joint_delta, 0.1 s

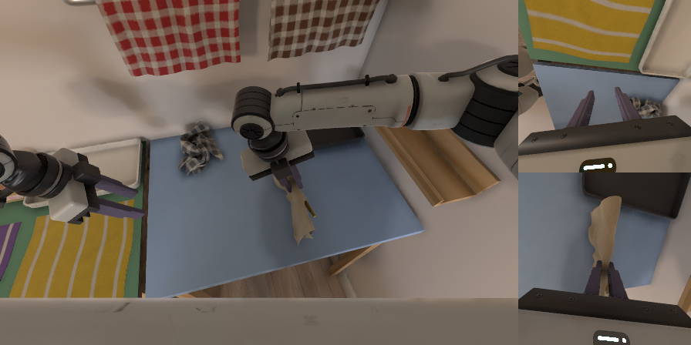R joints 83 11 -100 94 75 -99 -107, 427 -84 101, 9 -36 -93, 19 -91 37, 15. L joints 89 83 -110 126 81 -52 -17, 377 288 99, 21 -29 -93, 86 51 4, 50. Torso joints 377. Base. Head 0 56. Camera 141 0 574, 56 0 -83, 0 -100 0

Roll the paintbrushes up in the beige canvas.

R517487475492504475504499 L500500500500501500500500 B500500500
